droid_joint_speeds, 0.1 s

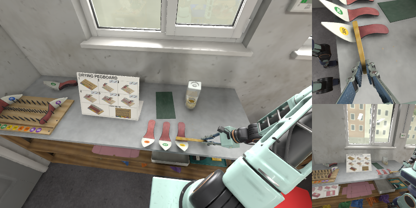R joints 49 49 6 123 53 35 -9, 363 -116 36, 21 52 -83, 97 -2 24, 13. Torso joints 404. Base. Head 6 49. Camera -2 143 757, 66 7 -75, 10 -99 0

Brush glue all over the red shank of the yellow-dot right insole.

[0.02, 0.01, -0.13, -0.15, -0.14, 0.14, 0.05, 0.93, 0.000, 0.000, 0.000, 0.00, 0.00, 0.00]
